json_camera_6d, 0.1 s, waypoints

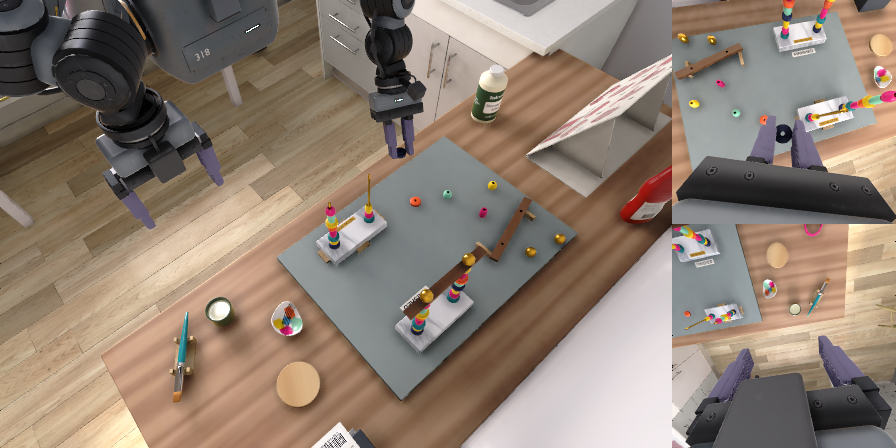R -207 -39 588, 6 54 84, -77 56 -31, 94. L 134 -153 913, 18 87 46, -97 24 -9, 24. Base. Camera 894, -6 -54 -84
{"right": {"position": [-0.207, -0.039, 0.588], "rotation": [0.638, 0.628, -0.446, -0.768, 0.562, -0.308], "gripper": 0.094}, "left": {"position": [0.134, -0.153, 0.913], "rotation": [0.187, 0.427, -0.885, -0.966, 0.243, -0.088], "gripper": 0.024}, "base": [0.000, 0.000, 0.000]}

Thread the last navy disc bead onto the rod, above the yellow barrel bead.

{"right": {"position": [-0.207, -0.039, 0.589], "rotation": [0.638, 0.628, -0.445, -0.768, 0.562, -0.307], "gripper": 0.094}, "left": {"position": [0.072, -0.135, 0.870], "rotation": [0.124, 0.442, -0.888, -0.983, 0.177, -0.049], "gripper": 0.022}, "base": [0.000, 0.000, 0.000]}
